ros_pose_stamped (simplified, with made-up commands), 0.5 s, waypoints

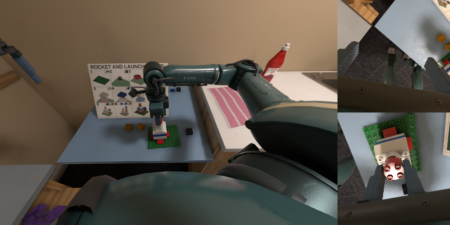R 399 -161 936, -1 0 -100, 90 -43 -1, 30. L 559 208 1140, 0 1 -100, 0 -100 -1, 110. Base. Head -30 46. Camera 99 -40 1309, 60 -35 -72, -50 -87 0
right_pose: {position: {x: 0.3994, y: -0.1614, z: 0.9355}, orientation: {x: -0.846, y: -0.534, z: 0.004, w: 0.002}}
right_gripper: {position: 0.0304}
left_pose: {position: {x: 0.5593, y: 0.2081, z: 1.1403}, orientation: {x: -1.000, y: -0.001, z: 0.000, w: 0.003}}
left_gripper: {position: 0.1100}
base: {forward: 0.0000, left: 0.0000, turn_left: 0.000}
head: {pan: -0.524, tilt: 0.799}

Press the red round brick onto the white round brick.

right_pose: {position: {x: 0.3982, y: -0.1617, z: 0.9210}, orientation: {x: -0.848, y: -0.530, z: 0.003, w: 0.002}}
right_gripper: {position: 0.0204}
left_pose: {position: {x: 0.5594, y: 0.2081, z: 1.1403}, orientation: {x: -1.000, y: 0.000, z: -0.001, w: 0.000}}
base: {forward: 0.0001, left: 0.0000, turn_left: 0.000}
